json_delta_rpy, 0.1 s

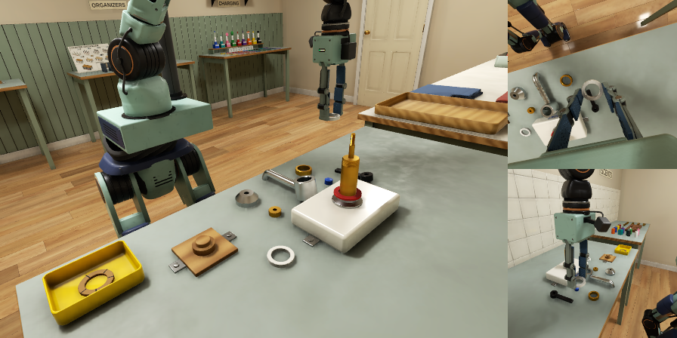R 404 345 156, 1 1 -100, 1 100 1, 47. Base. Camera 862 -307 374, -70 57 -44, 65 75 -6

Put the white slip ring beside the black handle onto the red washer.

{"arm": {"position": {"x": 9.9, "y": -9.6, "z": 17.3}, "grip": 0.27}}
